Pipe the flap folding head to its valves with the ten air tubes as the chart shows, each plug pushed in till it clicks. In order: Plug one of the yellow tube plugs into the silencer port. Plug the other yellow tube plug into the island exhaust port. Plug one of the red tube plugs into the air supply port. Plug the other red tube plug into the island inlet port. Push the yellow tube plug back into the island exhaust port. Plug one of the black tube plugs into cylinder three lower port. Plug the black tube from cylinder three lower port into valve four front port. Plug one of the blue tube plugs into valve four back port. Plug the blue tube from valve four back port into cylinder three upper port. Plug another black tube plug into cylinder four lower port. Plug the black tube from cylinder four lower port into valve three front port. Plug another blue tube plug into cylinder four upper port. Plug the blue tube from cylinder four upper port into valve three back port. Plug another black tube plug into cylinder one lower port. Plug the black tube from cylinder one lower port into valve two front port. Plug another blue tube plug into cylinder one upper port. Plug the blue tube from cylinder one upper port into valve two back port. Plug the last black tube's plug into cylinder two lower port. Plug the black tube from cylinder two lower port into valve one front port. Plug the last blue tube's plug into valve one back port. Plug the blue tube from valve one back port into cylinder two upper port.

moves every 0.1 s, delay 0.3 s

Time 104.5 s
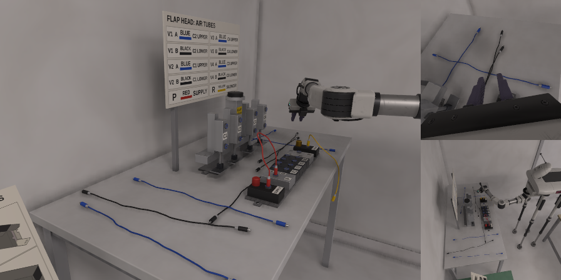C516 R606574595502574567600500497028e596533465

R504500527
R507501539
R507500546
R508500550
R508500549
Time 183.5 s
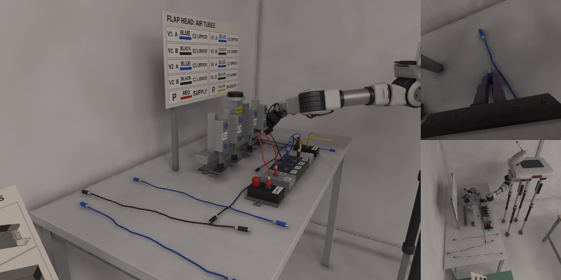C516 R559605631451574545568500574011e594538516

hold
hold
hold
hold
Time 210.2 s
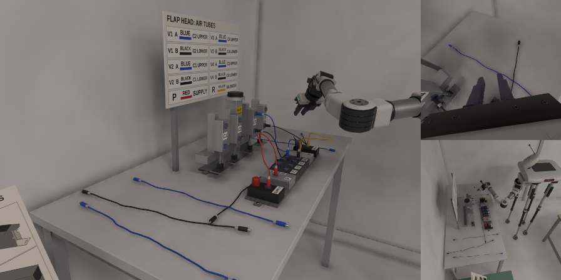C516 R609568594483573566597500525028e612544469

hold
hold
hold
hold
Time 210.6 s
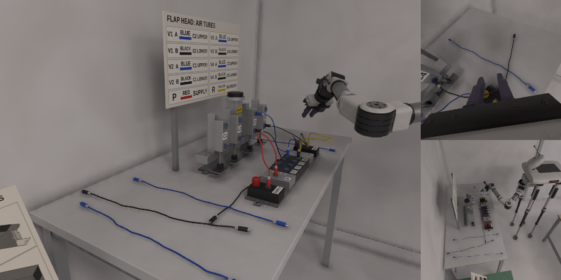C516 R613568584483573566597500526028e618544457

hold
hold
hold
hold
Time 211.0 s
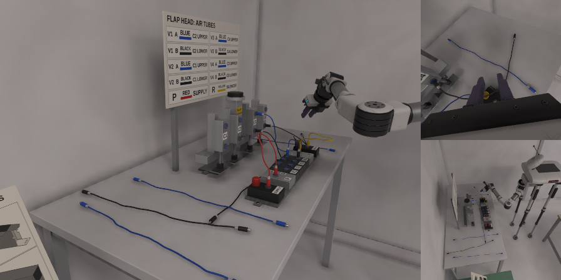C516 R613568585483573566597500526028e618544457

R511505512500505500500
R522512525501510500500
R531518533501513500500
R535521536501515500500
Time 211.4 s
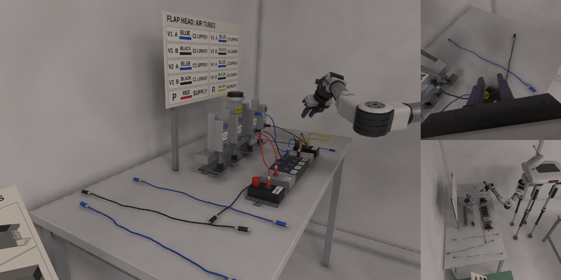C516 R614568585483573566597500525028e618544457

R537522537502516500500
R536523537502517500500
R530521538502518500500
R522518540501519500500
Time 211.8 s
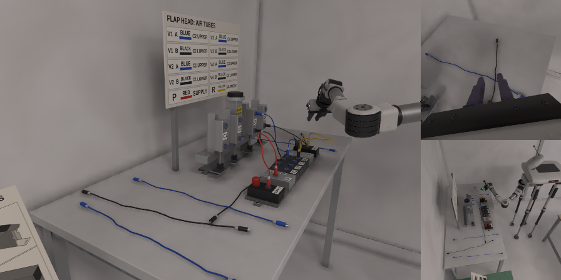C516 R629577602499572569600500501028e617549472

R509515544501518500500
R495511547502518500500
R481507546502517500500
R474505542501516500500
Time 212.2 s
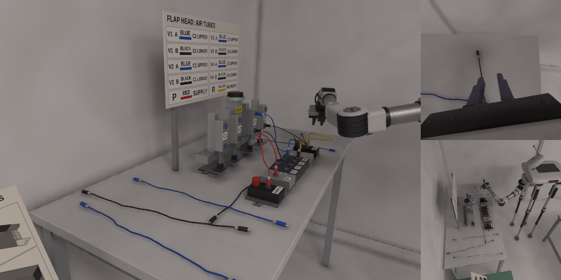C516 R639585619518571568597500474028e618553490

R479512533501512500500
R488521525501507500500
R495524515
R500520508
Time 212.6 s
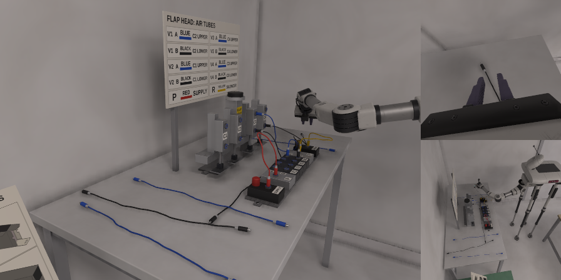C516 R631588636533570563589500454028e623554506

R500512503
hold
hold
hold
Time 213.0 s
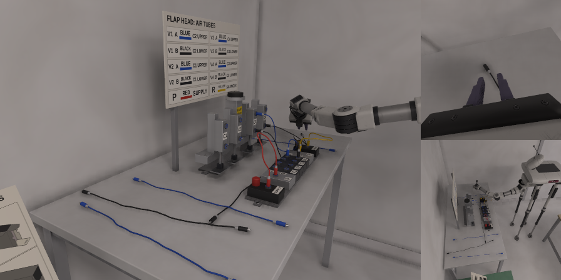C516 R630597642536569562587500450028e628557516

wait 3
R503503506500496500490
R505506513500492500500
R507509518500488500500
R507510521500485500500
